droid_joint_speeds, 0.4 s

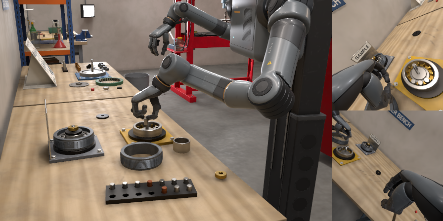R joints -35 48 46 134 79 -80 -15, 356 -467 267, 0 -1 -100, 95 33 0, 17, tips 17 30 124, 25 63 125, 6 63 125, -13 40 67. L joints 22 42 -57 122 11 -70 55, 478 51 106, 0 -1 -100, -95 31 0, 1, tips 17 -33 107, 25 -57 109, 6 -44 67, -13 -41 60. Torso joints 785. Camera 574 1158 492, -15 -94 -30, -99 15 0

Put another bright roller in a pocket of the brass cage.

[-0.01, -0.01, 0.00, 0.01, -0.01, 0.01, 0.00, 0.83, 0.000, 0.000, 0.000, 0.000, 0.000, 0.000, 0.000, 0.000, 0.000, 0.000, 0.000, 0.000, 0.14, -0.36, -0.23, -0.31, -0.17, -0.04, 0.12, 1.00, 0.000, 0.000, 0.000, 0.000, 0.000, 0.000, 0.000, 0.000, 0.000, 0.000, 0.000, 0.000, 0.003]
